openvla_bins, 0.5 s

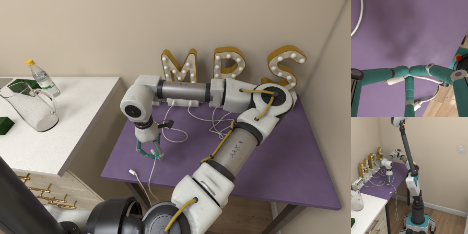R -76 155 739, 12 68 73, -33 72 -61, 3, tips 0 -8 198, 5 3 198, -9 5 199. Base. Camera 696, -13 -68 -72

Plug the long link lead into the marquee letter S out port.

218 105 135 133 147 149 0 128 128 128 128 128 128 128 128 128 128 128 128
